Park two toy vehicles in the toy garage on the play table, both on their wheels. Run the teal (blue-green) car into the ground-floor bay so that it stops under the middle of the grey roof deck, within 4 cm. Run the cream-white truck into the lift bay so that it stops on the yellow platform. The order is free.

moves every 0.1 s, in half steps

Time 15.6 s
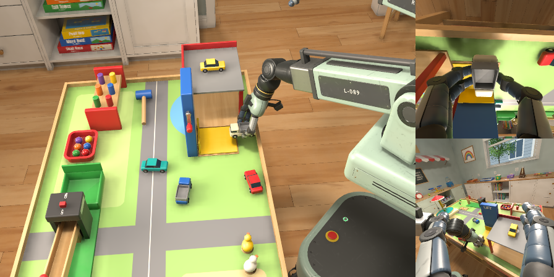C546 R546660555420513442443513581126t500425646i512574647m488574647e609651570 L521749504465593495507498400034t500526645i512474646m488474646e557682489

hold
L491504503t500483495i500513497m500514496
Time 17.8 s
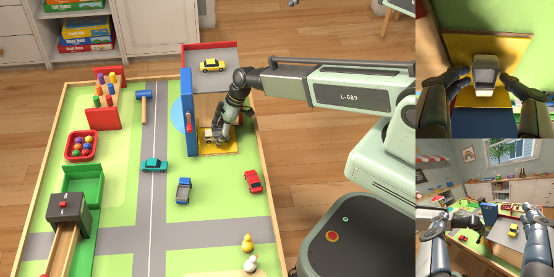C546 R546660555420513441443513581126t500425646i512574647m488574647e609651570 L499759508464593495507498400052t500536645i512466646m488467647e538692495

Lm500499500
Lt500499500
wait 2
R510498510500504500500 L507490499t500503500i500497500m500497500
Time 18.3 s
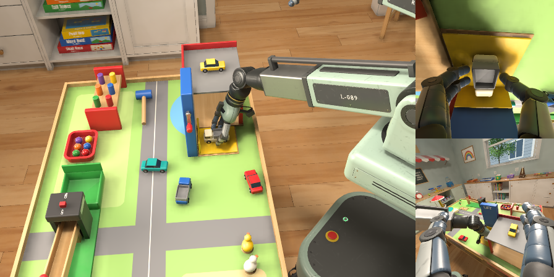C546 R546660555420513442443513581126t500425646i512574647m488574647e609651570 L499759508464593495507498400052t500535645i512466646m488466647e538692495

R522498526500508500500 L514478498
R543498552500514500500 L533458494
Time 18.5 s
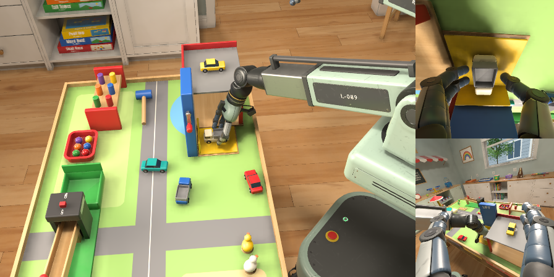C546 R548660558418513444445513583126t500425646i512574647m488574647e610651571 L500757508464593495507498400056t500537645i512464646m488464647e538691495

R562498576500520500500 L547442486
R577498592500524500500 L562428475
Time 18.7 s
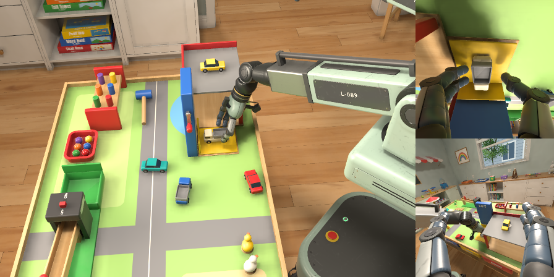C546 R553660565415513449451513586126t500425646i512574647m488574647e616651573 L505751507463593495507498400057t500538645i512464646m488464647e542687493

R583498598500526500500 L565420464501502499500
R579498596500526500500 L544406459
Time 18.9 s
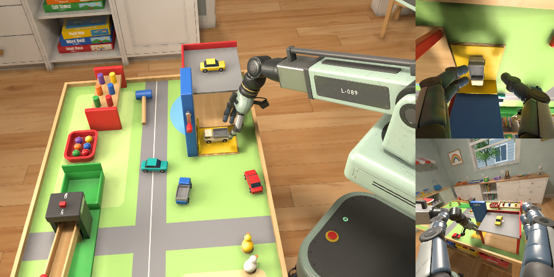C546 R561660574411512456457513590126t500425646i512574647m488574647e623651577 L511744503464593496507498400057t500538645i512463646m488464647e548681490

R572498589500524500500 L516394458503500500500
R560500573500520500500 L486384461504498502500
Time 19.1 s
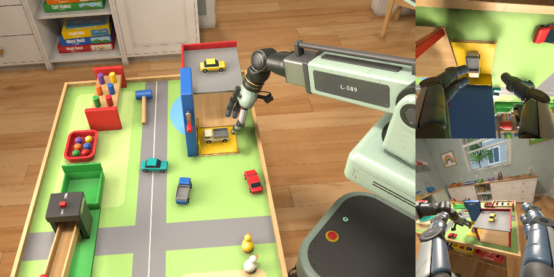C546 R567660582408512462464513592126t500425646i512574647m488574647e630651580 L512735500464593497507499400057t500538645i512463646m488464647e550673485

R549500558500516500500 L472380461504500502500
R533498541500512500500 L463376460504500502500
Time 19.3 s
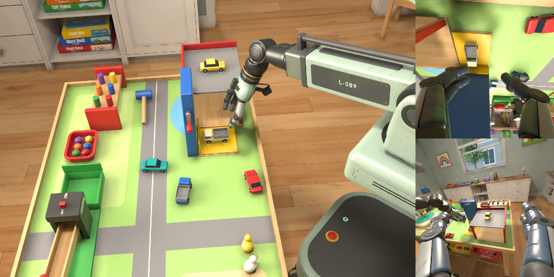C546 R571660587406512467468513594126t500425646i512574647m488574647e635652583 L509724497463593498507501400057t500538645i512463646m488464647e550665481

R522498526 L460378458504500502500
R509498513 L453380459504500504500
